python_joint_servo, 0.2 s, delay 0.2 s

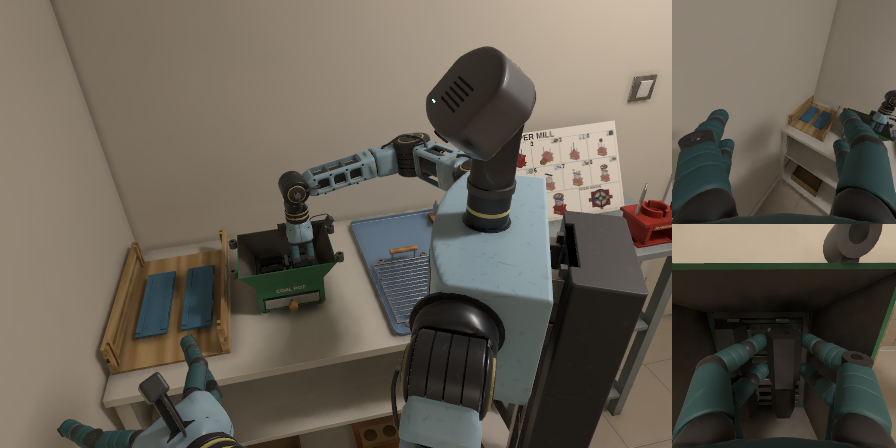R joints 75 56 -85 92 -98 83 96, 503 -295 132, 0 0 -100, -50 87 0, 33, tips 19 -24 131, 19 24 131, -19 24 131, -19 -24 131. L joints -1 42 68 132 -80 89 -97, 368 393 490, 88 -43 -21, -43 -90 6, 112, tips 19 66 131, 19 -66 131, -19 -66 131, -19 66 131. Torso joints 799. Base. Camera 52 622 897, 30 -79 -54, -95 -32 -6
right.servo_j([1.309, 0.981, -1.481, 1.601, -1.718, 1.450, 1.670])
right.gripper.move(0.033)
right.move_thumb(0.019, -0.024, 0.131)
right.move_index(0.019, 0.024, 0.131)
right.move_middle(-0.019, 0.024, 0.131)
right.move_ring(-0.019, -0.024, 0.131)
left.servo_j([-0.013, 0.728, 1.195, 2.299, -1.399, 1.552, -1.701])
left.gripper.move(0.112)
left.move_thumb(0.019, 0.066, 0.131)
left.move_index(0.019, -0.066, 0.131)
left.move_middle(-0.019, -0.066, 0.131)
left.move_ring(-0.019, 0.066, 0.131)
torso.move(0.799)
base.move(0.000, 0.000, 0.000)

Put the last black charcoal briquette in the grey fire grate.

right.servo_j([1.298, 0.985, -1.485, 1.603, -1.727, 1.433, 1.671])
right.gripper.move(0.018)
right.move_thumb(0.019, -0.020, 0.130)
right.move_index(0.019, 0.016, 0.129)
right.move_middle(-0.019, 0.017, 0.129)
right.move_ring(-0.019, -0.016, 0.129)
